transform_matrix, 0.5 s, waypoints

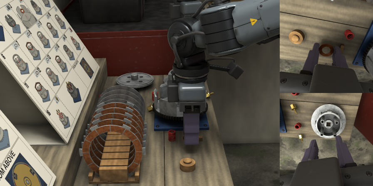R 410 -250 121, 0 0 -100, 26 -97 0, 40. L 424 95 38, 0 0 -100, 0 -100 0, 31. Base. Camera 472 873 468, 6 -92 -40, -100 -5 -5
right matrix: 0.967 0.255 -0.001 0.410 0.255 -0.967 0.002 -0.250 -0.001 -0.002 -1.000 0.121; gripper: 0.040
left matrix: 1.000 -0.004 0.003 0.424 -0.004 -1.000 0.001 0.095 0.003 -0.001 -1.000 0.038; gripper: 0.031
base: 0.000 0.000 0.000

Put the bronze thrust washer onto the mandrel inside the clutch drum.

right matrix: 0.967 0.255 -0.001 0.410 0.255 -0.967 0.001 -0.250 -0.001 -0.001 -1.000 0.121
left matrix: 0.995 -0.095 -0.001 0.432 -0.095 -0.995 -0.001 0.015 -0.001 0.001 -1.000 0.106; gripper: 0.029
